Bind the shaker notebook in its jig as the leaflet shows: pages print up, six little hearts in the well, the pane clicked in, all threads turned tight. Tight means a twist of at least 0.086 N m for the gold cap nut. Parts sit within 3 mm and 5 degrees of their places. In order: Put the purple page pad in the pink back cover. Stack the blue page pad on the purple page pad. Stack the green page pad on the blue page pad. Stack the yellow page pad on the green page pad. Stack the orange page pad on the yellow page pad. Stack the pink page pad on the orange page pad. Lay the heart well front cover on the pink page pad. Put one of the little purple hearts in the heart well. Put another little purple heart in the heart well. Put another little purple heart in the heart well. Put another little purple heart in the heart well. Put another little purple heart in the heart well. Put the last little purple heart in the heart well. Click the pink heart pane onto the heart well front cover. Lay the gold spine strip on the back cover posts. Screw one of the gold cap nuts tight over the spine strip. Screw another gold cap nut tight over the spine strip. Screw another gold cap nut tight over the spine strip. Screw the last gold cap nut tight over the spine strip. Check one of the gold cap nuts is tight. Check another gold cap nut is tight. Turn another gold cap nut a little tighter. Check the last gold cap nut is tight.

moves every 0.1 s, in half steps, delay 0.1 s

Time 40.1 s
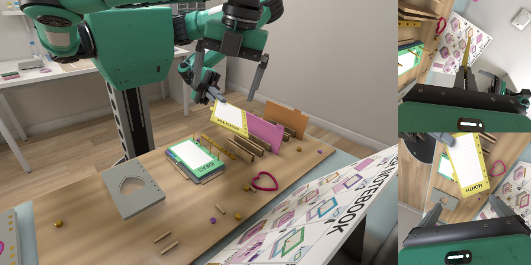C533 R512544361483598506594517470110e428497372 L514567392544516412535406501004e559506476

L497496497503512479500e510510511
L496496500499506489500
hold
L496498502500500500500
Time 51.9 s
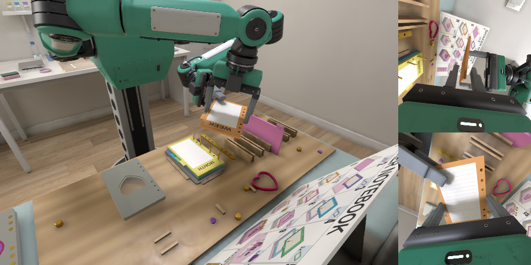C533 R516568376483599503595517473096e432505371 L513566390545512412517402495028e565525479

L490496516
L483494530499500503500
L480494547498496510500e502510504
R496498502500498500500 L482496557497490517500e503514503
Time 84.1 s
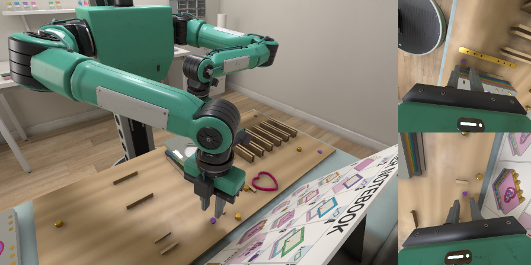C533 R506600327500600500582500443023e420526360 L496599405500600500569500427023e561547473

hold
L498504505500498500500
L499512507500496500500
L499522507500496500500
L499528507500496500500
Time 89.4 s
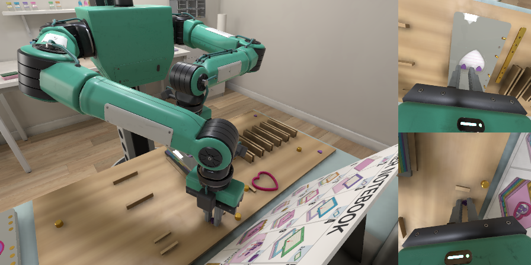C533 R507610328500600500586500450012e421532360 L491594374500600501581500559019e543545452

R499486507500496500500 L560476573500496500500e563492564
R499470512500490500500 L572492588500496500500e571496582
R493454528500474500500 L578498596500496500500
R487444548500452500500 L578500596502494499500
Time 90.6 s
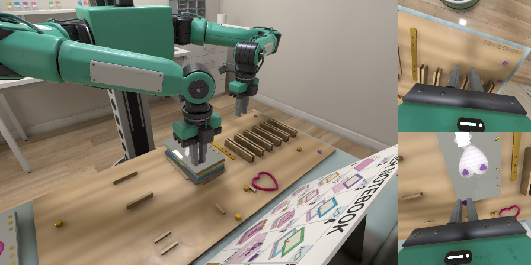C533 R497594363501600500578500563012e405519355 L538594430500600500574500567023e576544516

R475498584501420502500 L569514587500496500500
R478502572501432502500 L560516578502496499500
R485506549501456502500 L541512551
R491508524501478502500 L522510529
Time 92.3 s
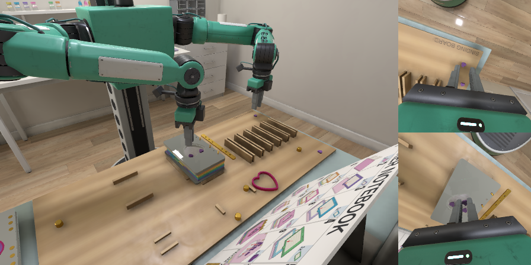C533 R491595384500600501519499598012e404519355 L556599452499600500571500570023e575543544

R498506501 L499512498
R497510499498500501500 L498522496500498500500
R497512499 L498530496
R496510502 L499530498
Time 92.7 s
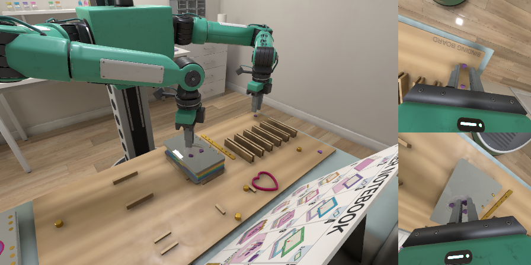C533 R491597384499600500519500598012e404520355 L556604451500600500570500571023e575544544

R496506502 L499526498
L498516501
R497500499499500498510 L498508501
R497498499499500498507
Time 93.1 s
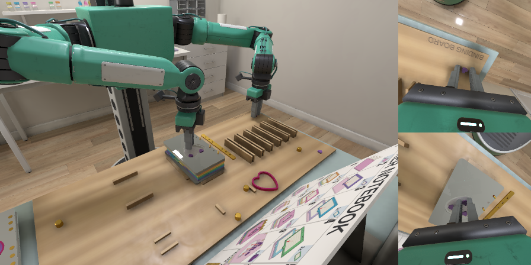C533 R491598384499600500519500598013e405521355 L556609451500600500570500571023e575547543

hold
R498498501
R498496501 L498498501499498498477
R500486500500502500500
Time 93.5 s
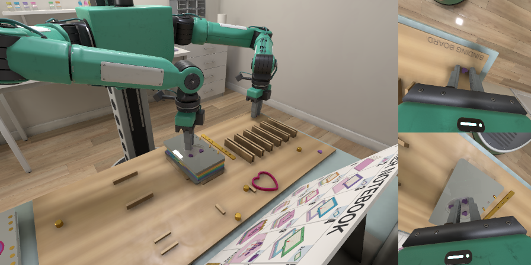C533 R491598384500600500519500598019e404521355 L556609451500600500570500571023e575547543

R503474497500506500500 L498500501500500500500
R512466488500524500500e509482505
R525466477502546499508e517480508 L497496499
R539478464502568499500e527490510 L494486496
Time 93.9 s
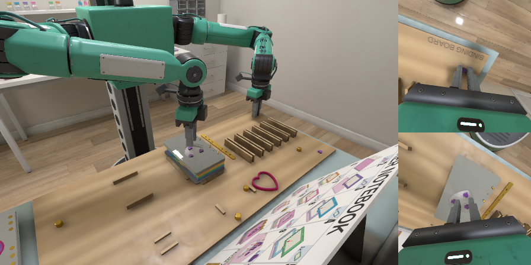C533 R493592382500600500532500595019e405518355 L556609451500600499570500572012e575547543

R546492457500582500500e536500512 L489474490500504500500
R549498453499588498500e542502514 L474464472500512500500
R551498452499590498500 L454460453502518499500
R549496453499590498500 L436468433502524499500e507496406
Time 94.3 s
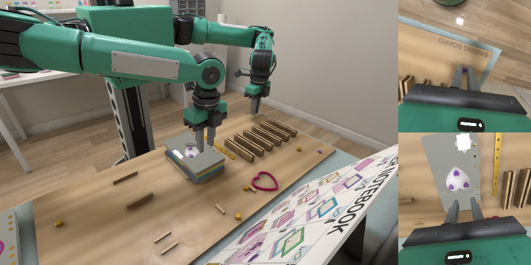C533 R504591372500600501582500557027e412517358 L553603446500600499574500567012e576546540

R549498453499590498500 L427474419500528500500
R549500453499588498500 L424476416498530501500
R550502455499588498500 L422478417498532501500
R549510458497588499500 L422478417500532500500
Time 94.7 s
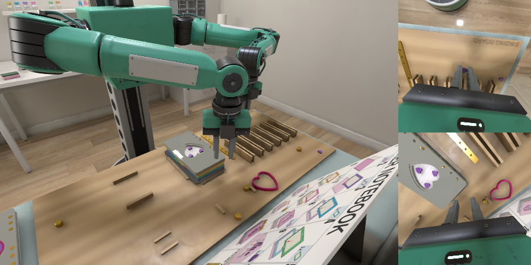C533 R515591363500600501600500500027e422518362 L539598431500600500585500552012e576546518

R545520459497588499500e559520532 L422478417500530500500e474494386
R540526464499582498500 L421478415500530500500e468488389
R534528469499570498500 L421478415498532501500
R521526479499548498500 L420480418498532501500
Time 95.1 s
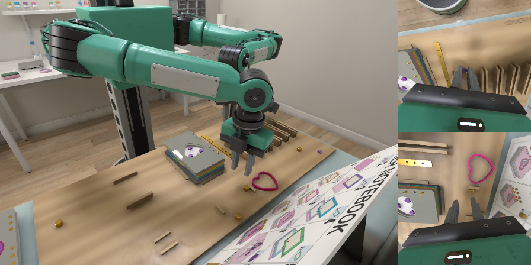C533 R526595354499600500578501438027e434523369 L522594412500600500595500530012e571544492

R512514488497526499500 L422482417500530500500
R503506497497510499500 L422488417500530500500
L423494419498530501500
R496498502499500498500 L432504430498526501500
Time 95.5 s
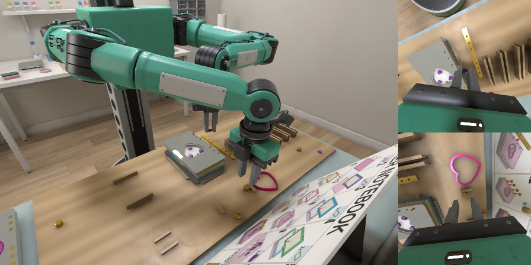C533 R529599350500600500560500420027e439527372 L503590391500600501600500503012e559543470

L448512445500520500500e449500442
L470516470500512500500
L488514488498506501500
L497508499
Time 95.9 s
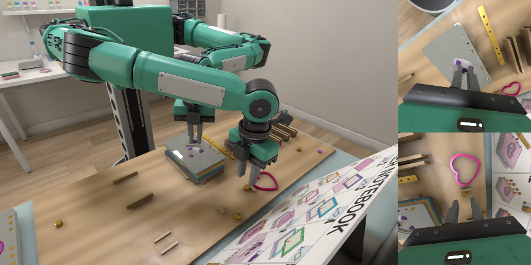C533 R529599350500600500560500420027e439526372 L493593381500600501600500490012e548543457

hold
hold
L498500501
hold
R498498501 L499500503
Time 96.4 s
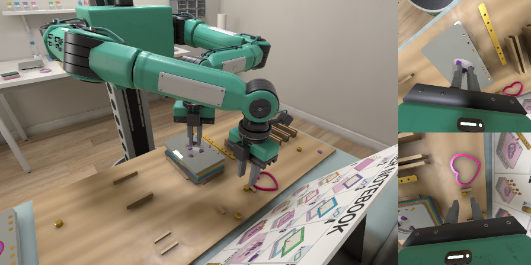C533 R529599350500600500560500420027e439526372 L493594381500600501599500490012e548544457

L500502504499500498500
L500508504
L500514504
L499514503500498500500
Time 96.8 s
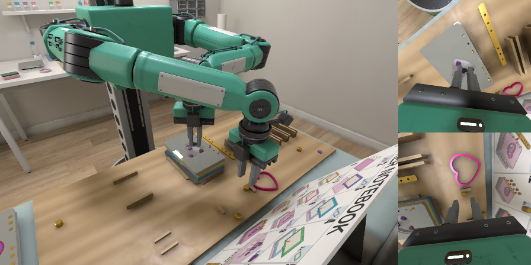C533 R529599350500600500560500420027e439526372 L493595381500600500599500490012e548545457

L499508503
L499502503
L499500503
L498500501500500500510
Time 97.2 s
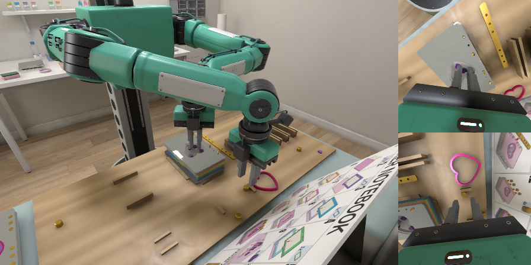C533 R529599350500600500560500420027e439526372 L493597382500600500600500491012e548546458

L498498501500500500507
hold
hold
L501492502
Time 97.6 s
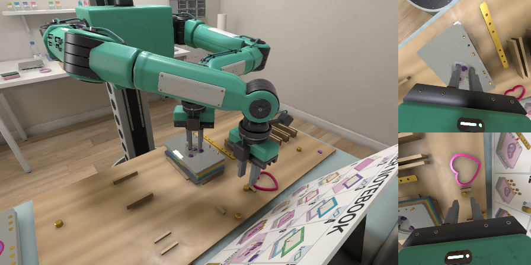C533 R529599350500600500560500420027e439526372 L493597382500600500600500491019e548546457

L502478504
L513468514
L533464529
L557472546500502500504
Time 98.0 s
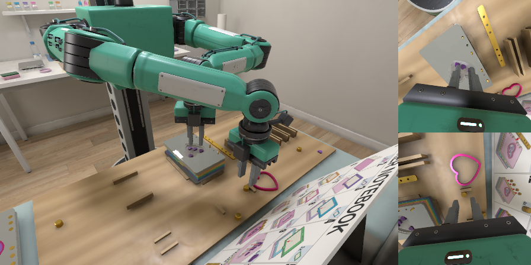C533 R529599350500600500560500420027e439526372 L494595382500600500600500491019e550544459

L579484561e556490569
L588498567500502500500e557496580
L589504569e553504586
L587508570e547506588
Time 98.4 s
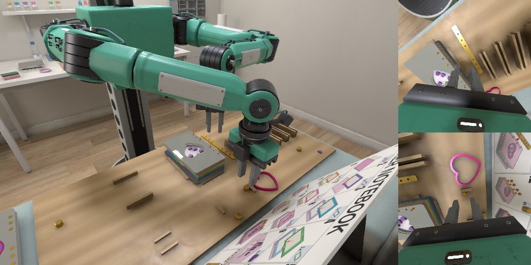C533 R529599350500600500560500420027e439526372 L511590395500600500599500489023e562542474

L587510570502502499500e542506591
L590510571e538500592
L587512570499502498500
L587512570
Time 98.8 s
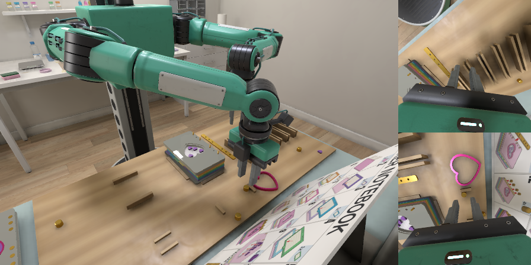C533 R529599350500600500560500420027e439526372 L531593410500600500599500488023e571543495

L589510569500502500500
L588510572
L587510570502502499500e509496586
L583512565e505492577
